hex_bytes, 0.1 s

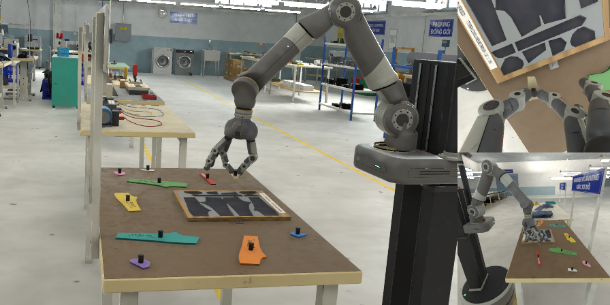R 52 440 2062, -6 100 1, -98 -6 19, 9, tips 0 -16 176, 30 95 176, 0 16 178, -30 95 176. Base. Camera 524, 1 19 98, 100 -6 0

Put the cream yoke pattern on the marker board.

8797EC7FF7F57DA9D6FFF800800800800800800800800800800800800800800800
